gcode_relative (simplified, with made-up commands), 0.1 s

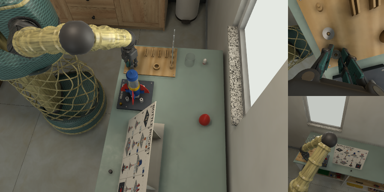R 566 -229 24, 0 0 -100, 63 -78 0, 26. Base. Camera 576 -1101 1236, 2 47 -88, 99 -16 -6

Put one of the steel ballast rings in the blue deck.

G91 G1 X0.1 Y-0.2 Z8.5 A0.0 B0.0 C0.0 S21.9
